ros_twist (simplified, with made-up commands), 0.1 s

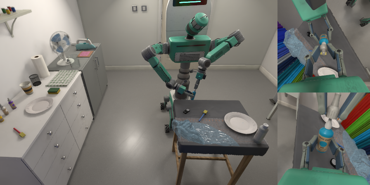R 539 -65 97, 50 81 -29, 86 -42 29, 33. L 523 -45 172, 22 -22 -95, -82 49 -30, 21. Base. Camera 1677 -527 1009, -80 -1 -60, 3 100 -4

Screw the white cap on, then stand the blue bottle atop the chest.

right_twist: {linear: {x: 0.000, y: 0.000, z: 0.000}, angular: {x: 0.00, y: 0.00, z: 0.00}}
right_gripper: {position: 0.000}
left_twist: {linear: {x: 0.011, y: -0.007, z: -0.027}, angular: {x: 0.00, y: 0.00, z: 0.00}}
left_gripper: {position: 0.011}
cmd_vel: {linear: {x: 0.000, y: 0.000}, angular: {z: 0.00}}
